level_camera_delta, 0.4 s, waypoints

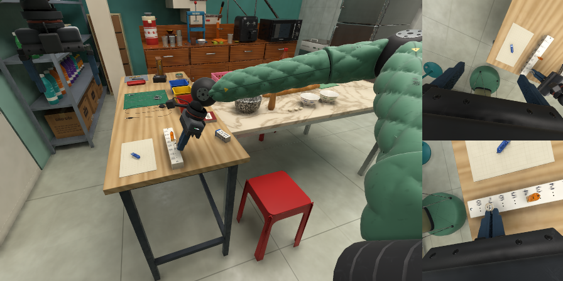R -106 405 545, -42 90 -14, -32 0 95, 3. L -356 161 486, 0 100 0, 87 0 49, 110. Camera 1259, 0 57 82, 100 0 0

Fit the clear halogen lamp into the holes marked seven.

R500503499500498499502 L500500500
